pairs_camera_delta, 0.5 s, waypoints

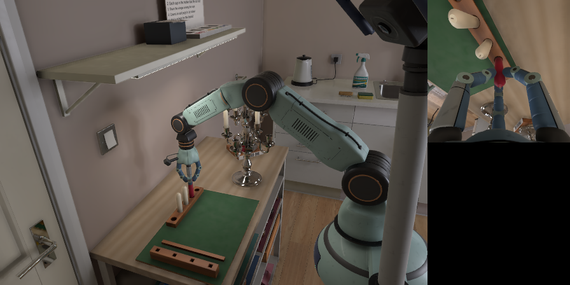R -96 150 1240, 5 90 43, -12 -43 90, 15, tips 0 -14 146, 14 8 146, -15 8 146. Base. Camera 775, -4 -90 -43

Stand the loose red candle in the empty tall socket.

position x=+89 y=-172 z=-1 rotation rx=+0.1 ry=-1.7 rz=+2.7 grip=-15 thumb thumb_x=+0 thumb_y=+6 thumb_z=-3 index index_x=-7 index_y=-5 index_z=-4 middle middle_x=+8 middle_y=-5 middle_z=-4 | base forward=+0 left=+0 turn_left=+0.0
